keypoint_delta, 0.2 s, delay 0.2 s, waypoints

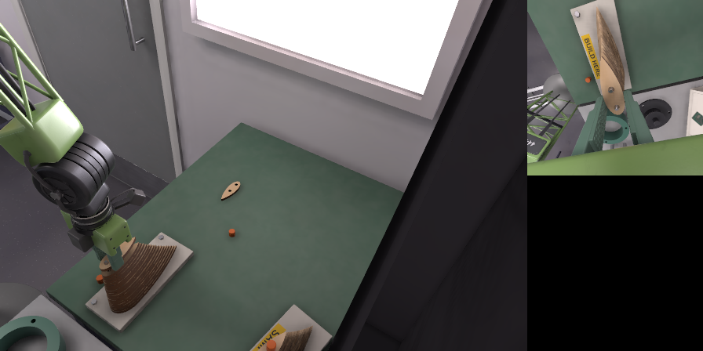R -262 670 435, 0 100 0, 84 0 -54, 28. Camera 827, 3 70 71, 100 -4 0

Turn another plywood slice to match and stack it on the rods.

R500513500504500497496500501
